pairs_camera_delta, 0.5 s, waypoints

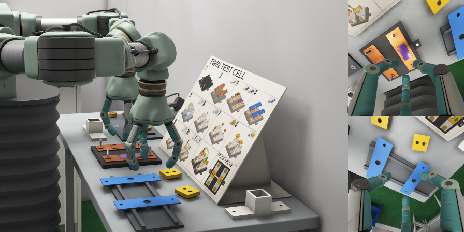R -53 97 1281, -5 96 26, 32 26 -91, 72, tips 0 -44 147, 38 22 146, -38 22 146. L -133 39 1523, -3 96 26, 32 26 -91, 36, tips 0 26 147, 23 -13 147, -23 -13 147. Base. Camera 535, 4 -96 -27

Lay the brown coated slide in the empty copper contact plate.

R: position x=+0 y=+0 z=+1 grip=+1 thumb thumb_x=+0 thumb_y=+1 thumb_z=+0 index index_x=+1 index_y=+0 index_z=+0 middle middle_x=+0 middle_y=+0 middle_z=+0 | L: position x=-4 y=-17 z=+89 rotation rx=+1.3 ry=-31.6 rz=-8.5 grip=-2 thumb thumb_x=+0 thumb_y=-1 thumb_z=+0 index index_x=-1 index_y=+1 index_z=+0 middle middle_x=+1 middle_y=+1 middle_z=+0 | base forward=+0 left=+0 turn_left=+0.0
